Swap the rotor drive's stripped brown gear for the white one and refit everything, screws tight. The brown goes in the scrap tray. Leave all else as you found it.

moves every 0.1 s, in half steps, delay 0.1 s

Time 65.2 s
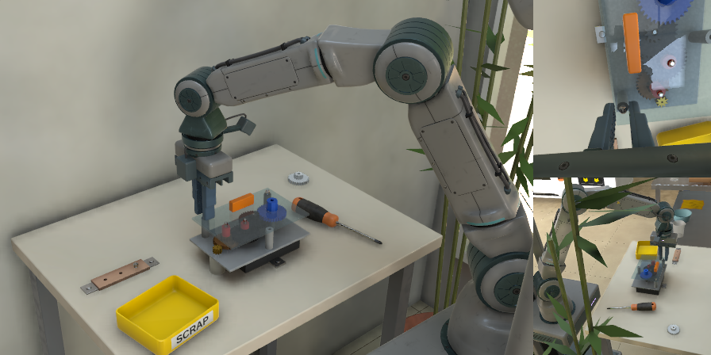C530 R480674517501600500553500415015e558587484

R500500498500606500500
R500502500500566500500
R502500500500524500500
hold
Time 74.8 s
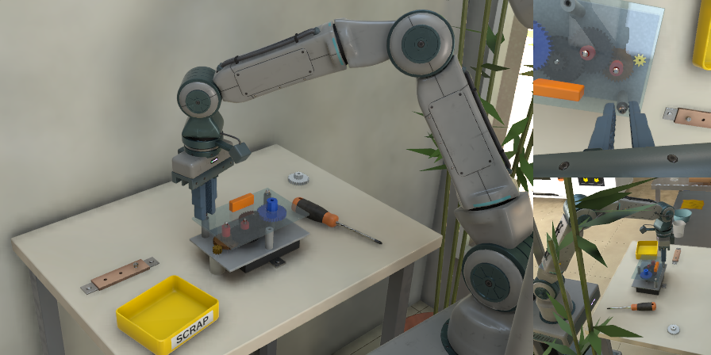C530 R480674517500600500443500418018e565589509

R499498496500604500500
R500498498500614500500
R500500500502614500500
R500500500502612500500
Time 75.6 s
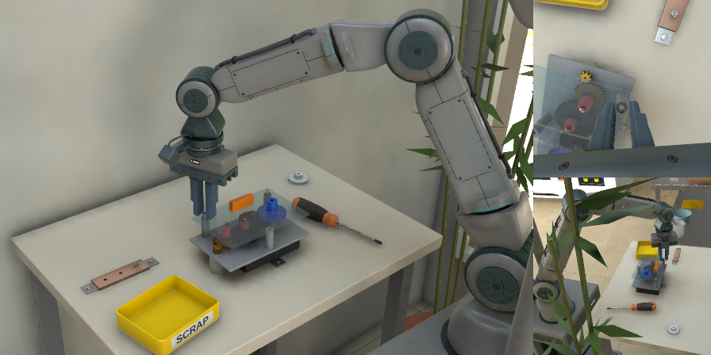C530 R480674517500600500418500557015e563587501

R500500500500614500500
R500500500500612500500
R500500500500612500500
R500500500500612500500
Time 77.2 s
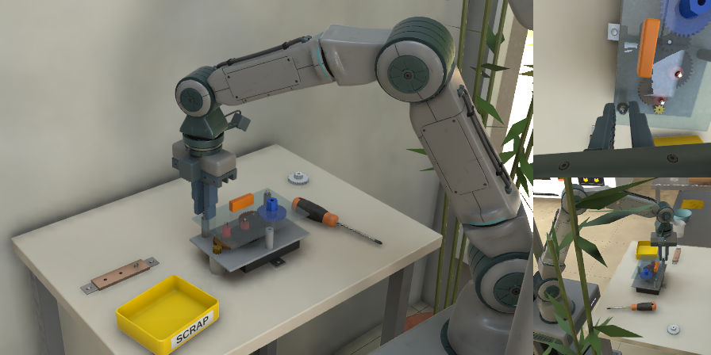C530 R480674517500600500569500428015e558587485

R500500500500612498500
R500500500500606500500
R500500500500566500500
R500500500500524500500
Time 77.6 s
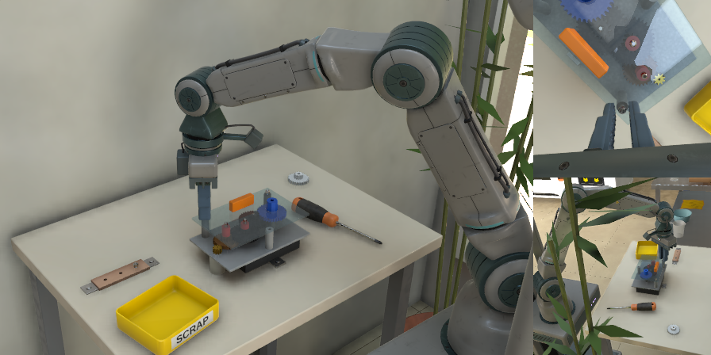C530 R480674517500600500499500400015e557587481

hold
hold
R500500500500454500485
R500500500500410500500
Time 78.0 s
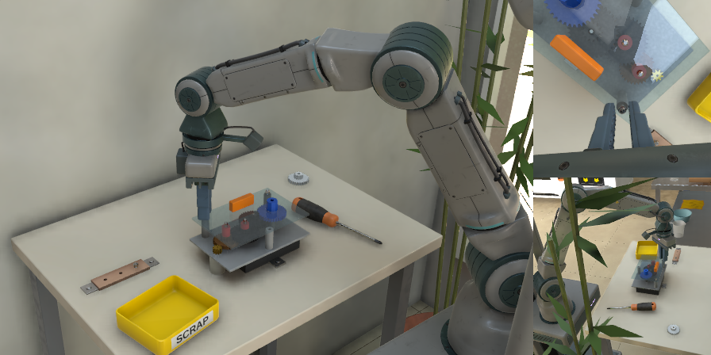C530 R480674517500600500499500400015e556587480

R500498502500392502500
R500498502500390502500
R500498502500388500500
R500498502500390500500
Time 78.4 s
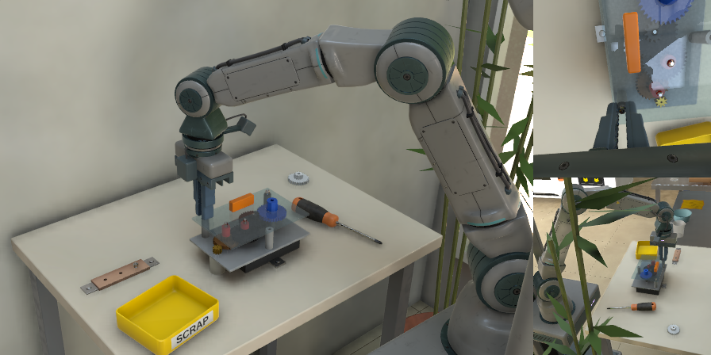C530 R480674517500600500570500429008e558587484

R500498502500390502500
R500498502500390502500
R500498502500390500500
R500498502500390500500
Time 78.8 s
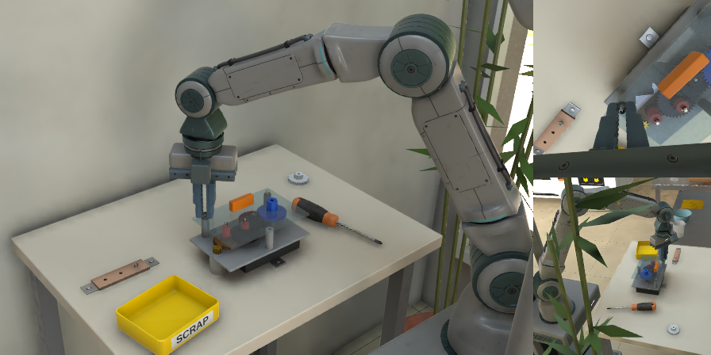C530 R480674517500600500600500502008e559586488

R499498502500390500500
R499498502500390502500
R499498502499390502500
R499500502500390500500
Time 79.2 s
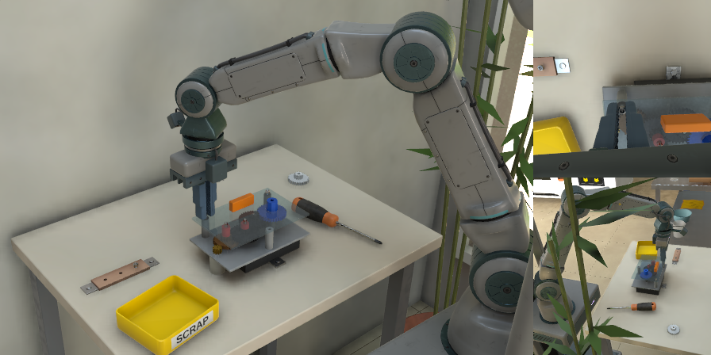C530 R480674517500600500567500574008e560586492

R499500502500390500500
R499500502500390502500
R498500500500390502500
R498500500500390500500
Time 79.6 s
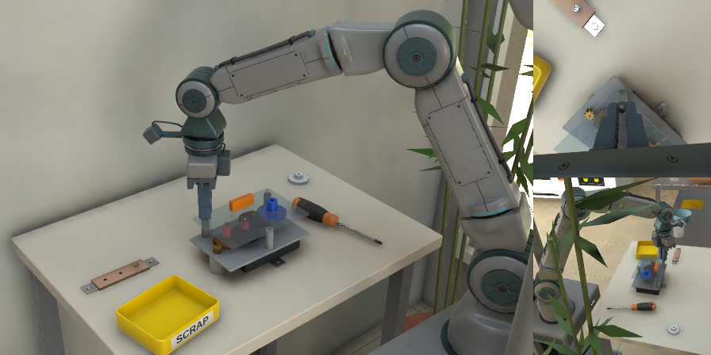C530 R480674517500600500492500600008e562586496

R498500500500390500500
R498500500498390500500
R498500500498390500500
R498500500500390500500
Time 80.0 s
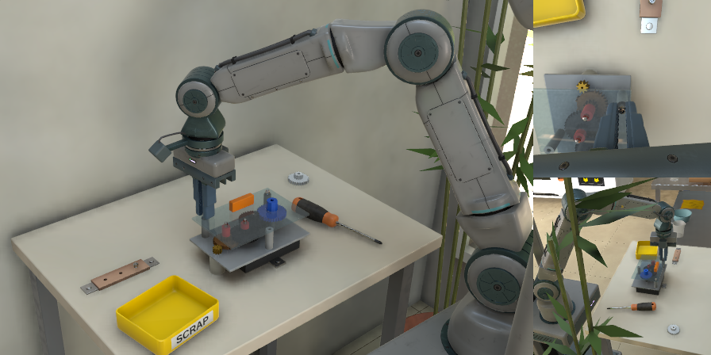C530 R480674517501600500422501563008e563587500

R500500500500390500500
R500500500498390500500
R500500500498390500500
R500500500498404500510e503502512
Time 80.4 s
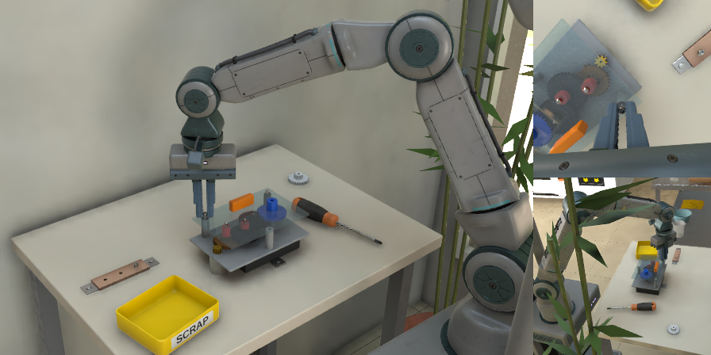C530 R480674517501600500401501487008e563588504

R500500500500476500507
R500500500500556500500
R500500498500596500500
R500500500500602500500
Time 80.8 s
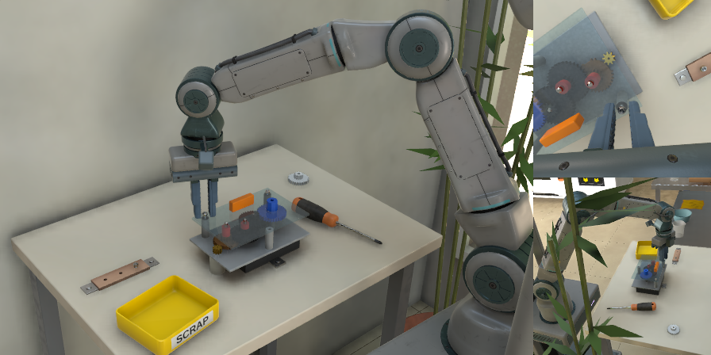C530 R480674517501600500401501486015e563588504

R500498500502602500500
R500498500502604500500
R500500500500604500500
R502500500500602500500
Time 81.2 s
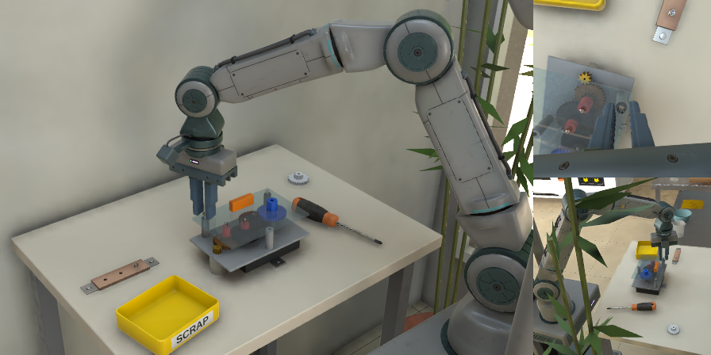C530 R480673517500600500419500559015e562587500

R502500500500602500500
R500500500502604500500
R500500502502604500500
R500498500500602500500
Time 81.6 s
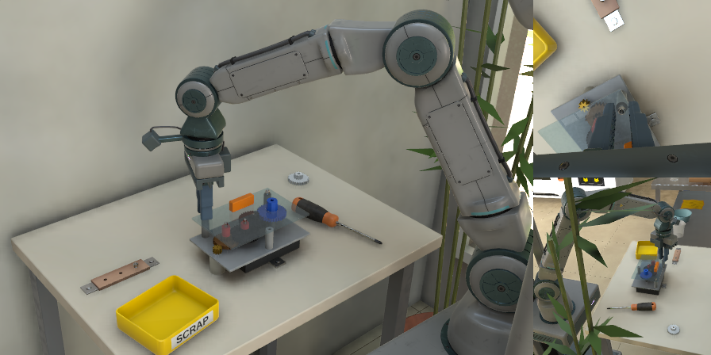C530 R480674517500600500482500598015e562586496

R500498500500602500500
R500500500500602500500
R500500500500602500500
R500500500500604500500
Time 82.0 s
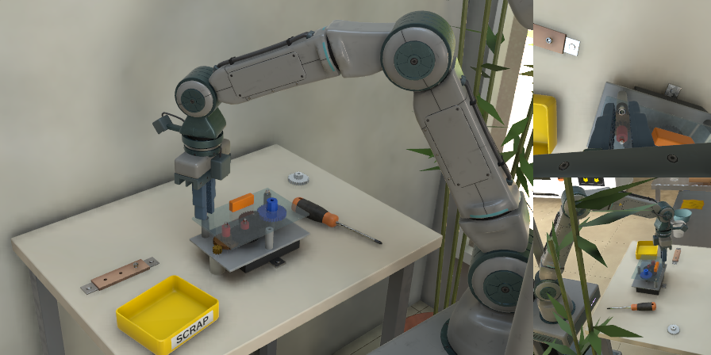C530 R480674517500600500554500584015e561586493

R500500500500604500500
R500500500500596500500
R500498500500560500500
R500500500500522500500
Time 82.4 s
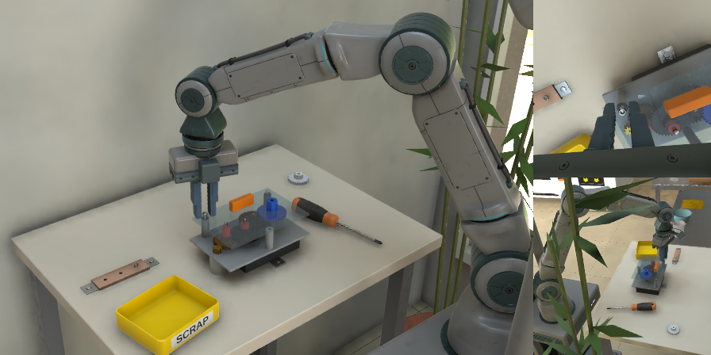C530 R480674517500600500596500528015e560586490

hold
hold
R502498500
R501498498500500500485
hold
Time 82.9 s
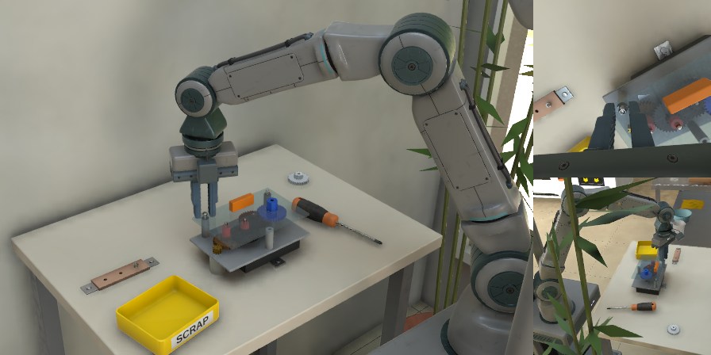C530 R480674517500600500597500525015e560586489

hold
hold
R500500500500492500500
R500500500500456500500
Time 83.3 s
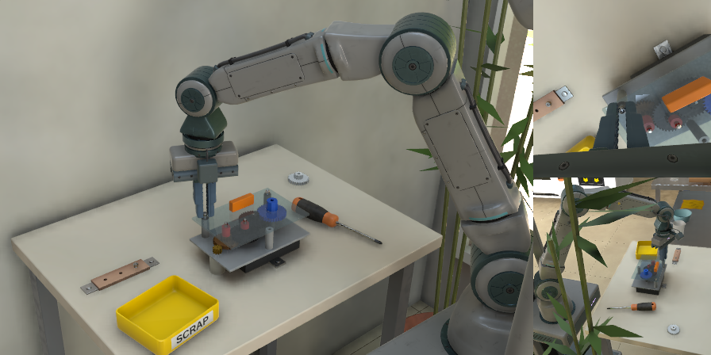C530 R480673517500600500597500524008e560586489

R500500500500418500500
R500500500500400500500
R500500500500396500500
R500500500498394500500
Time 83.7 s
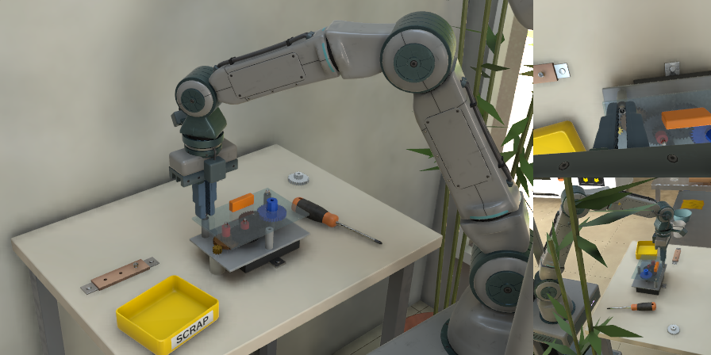C530 R480673517500600500573499568008e561586492

R500500500498394500500
R500500500500394500500
R500500500500394500500
R500500500498394500500
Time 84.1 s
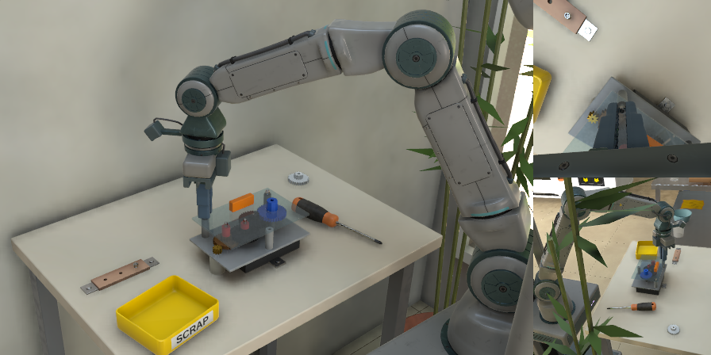C530 R480673517501600500504500600008e562586495

R500502498498396500500
R500502498500396500500
R500502500500394500500
R502502500498394500500
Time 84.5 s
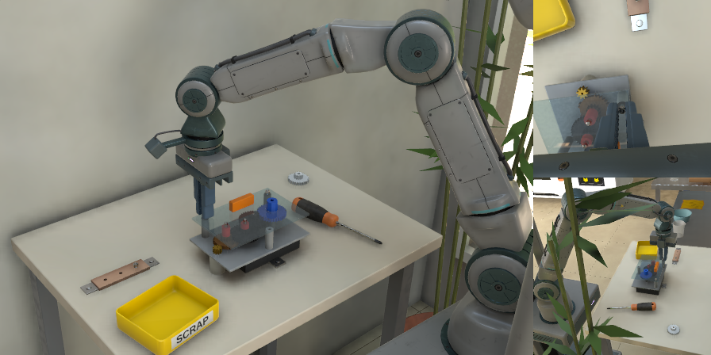C530 R480673517500600500433500574008e562587499

R502502500498394500500
R500502500500394500500
R500502498500396500500
R500502500498396500500e503502514
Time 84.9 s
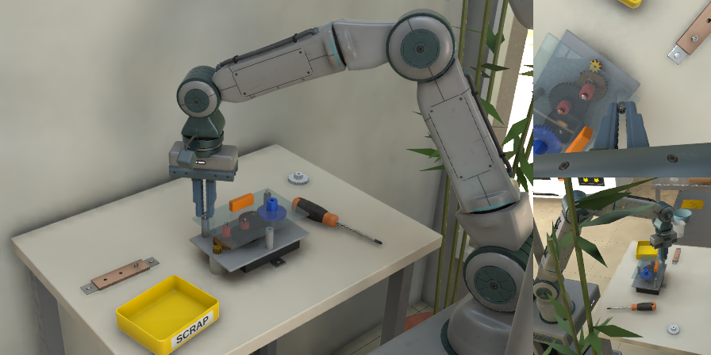C530 R480673517500600500400500505008e564587503

R502502500498402500500
R501500498500438500500
R501498498500476498500
hold
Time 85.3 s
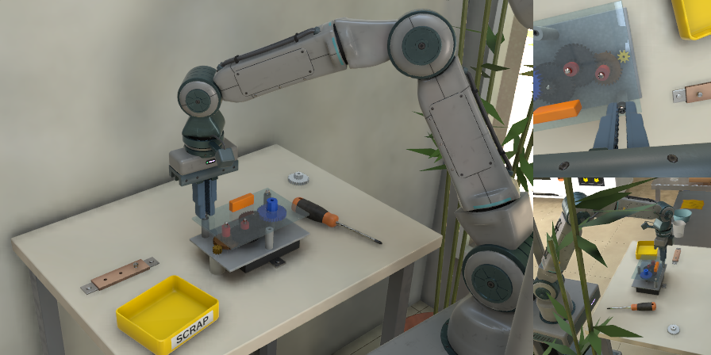C530 R480673517500600500417500444008e564588506

hold
R502484500
R500470498500502500500
R490462494500510500500
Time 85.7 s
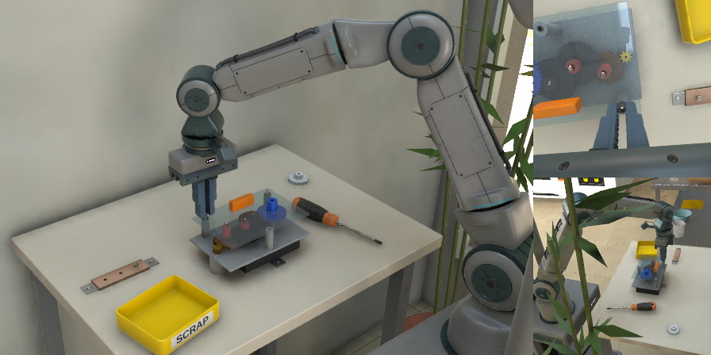C530 R480672517501600500419500442008e564588506

R479466489500518500500
R456482480500526500500
R437500470500532500500
R423514466500536500500
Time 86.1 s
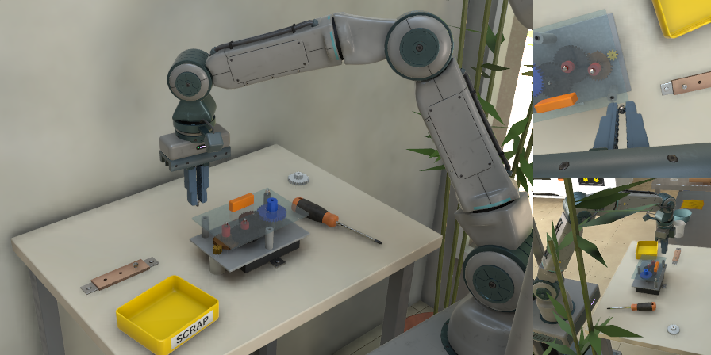C530 R475665514500600500412500452008e561589505

R422520462500538502500
R425526463502538501500
R425532463500538500500
R430544468500538500500
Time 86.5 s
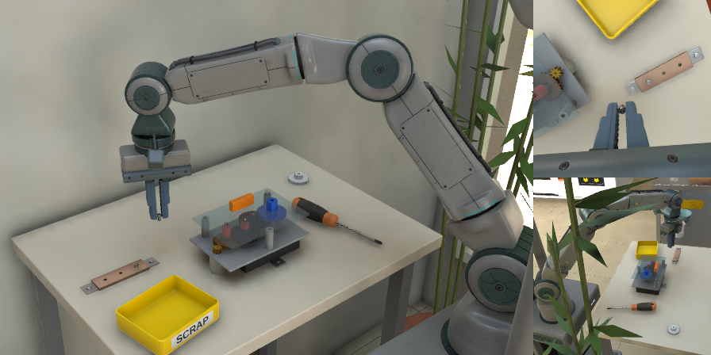C530 R459670507500600500403500478008e547598503

R439554472500536502500
R456562480500534502500
R472564488500532502500
R488550495500522500500
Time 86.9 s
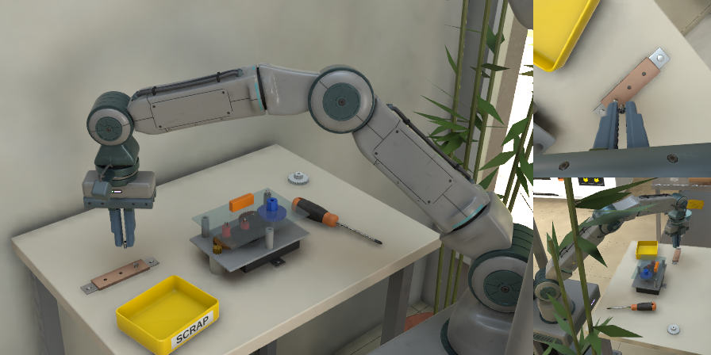C530 R446681500500600500400500505008e534609499

R498532499500512500500
R500514500
hold
R500500500
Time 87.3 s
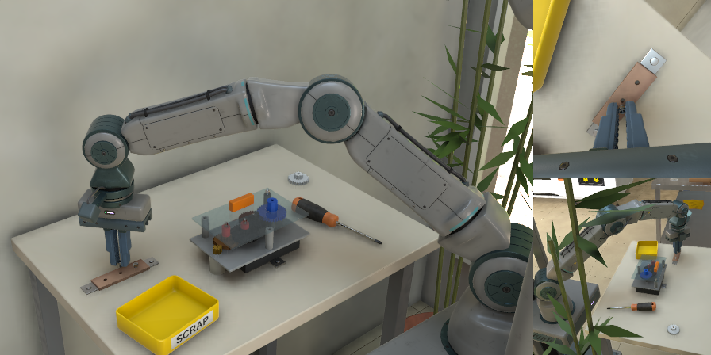C530 R445689500500600500401500516008e531612499

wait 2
R500502498
R500506498
R500510498
R500512500
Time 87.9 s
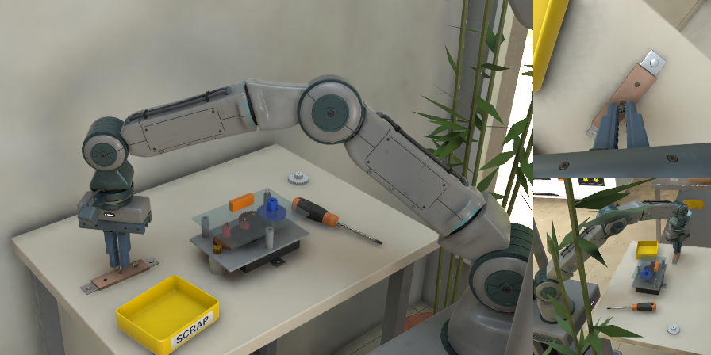C530 R445690499500600500401500516008e531612499

R500512500
R500510500
R502508500
R502506500
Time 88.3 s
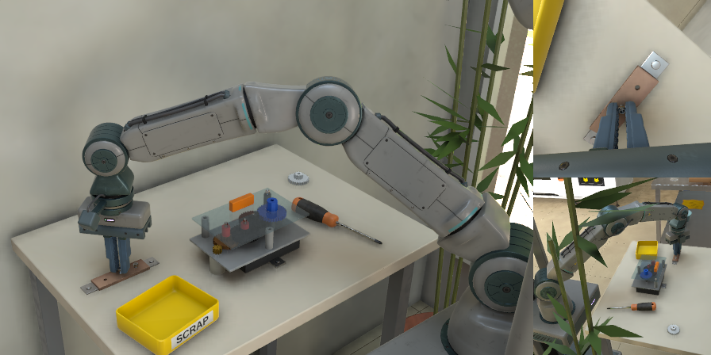C530 R444692499500600500401500516008e531613499

hold
R500500502500500500510
R500500502500500500508
hold
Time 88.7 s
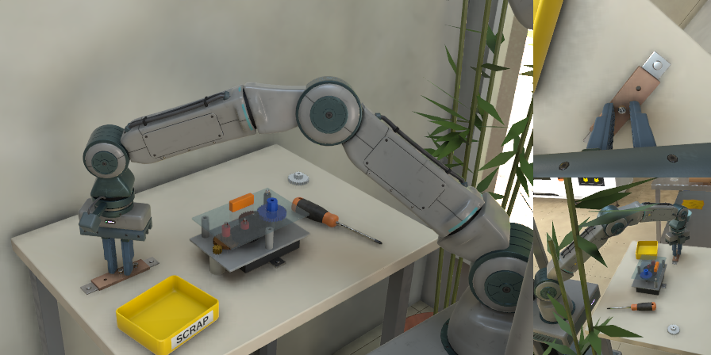C530 R445693499500600500401500516018e531613499

hold
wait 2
R500484500500502500500
R502466500500504500500
R509444504500516500500
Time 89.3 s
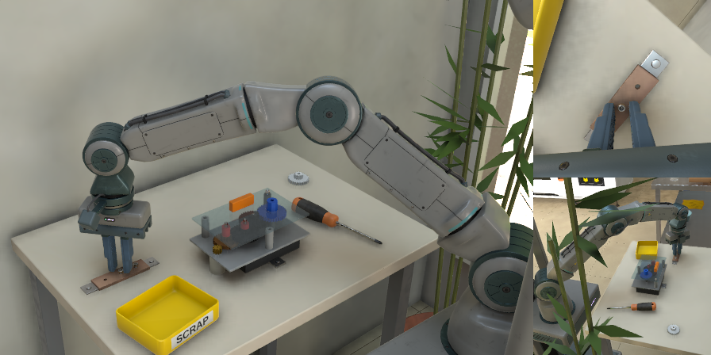C530 R445691500500600500401500517016e531613499

R517430510500528500500
R534428520500534500500
R549438531500536500500
R563454538500538500500
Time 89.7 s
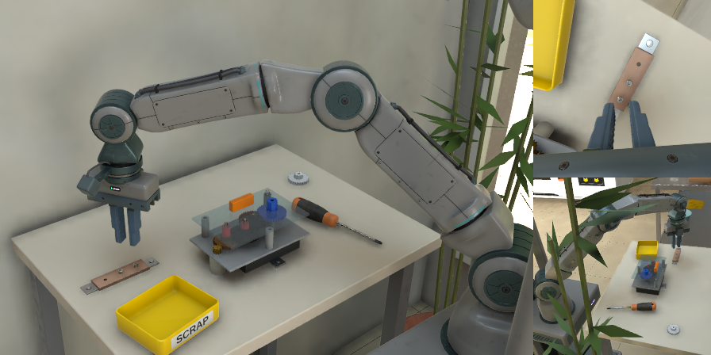C530 R450677502500600500407500536016e536606498

R570466542500538500500
R573476546500536500500
R575480545500536500500
R575484545500536498500
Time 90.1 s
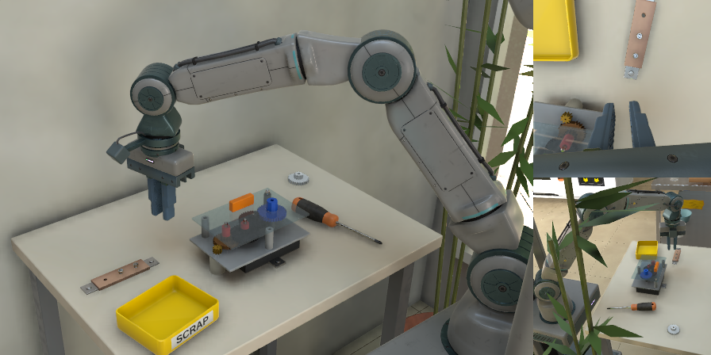C530 R465670512499600500420500560016e549595499

R575484545500536498500
R576484547500536498500
R575482545500538500500
R575482545500538500500
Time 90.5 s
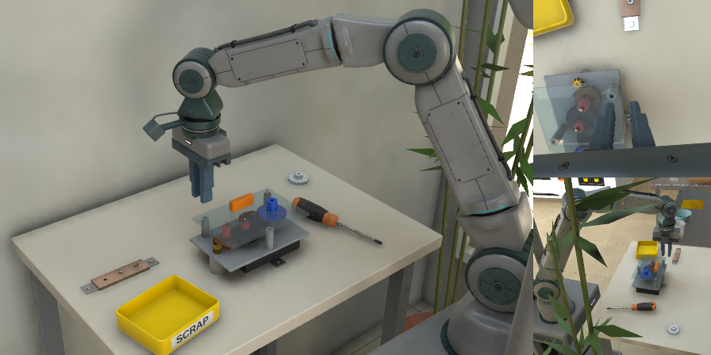C530 R481666522500600500440500580016e562587499

R575484545500536498500
R576486547500536498500
R573492546500536500500
R568508541500534500500
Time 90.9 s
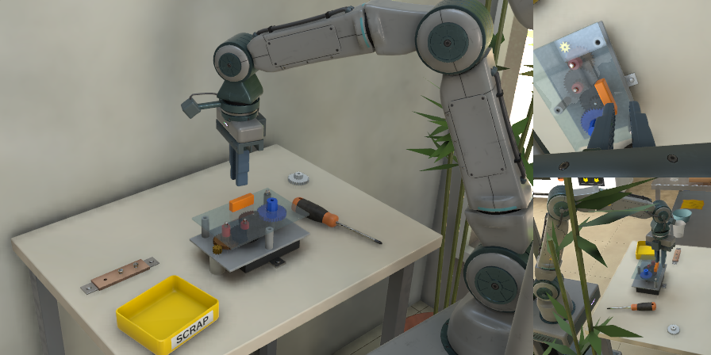C530 R497663531500600500464500593016e574581496

R559524537500532500500
R539536525500528498500
R522540513501522498500
R507536504502512500500
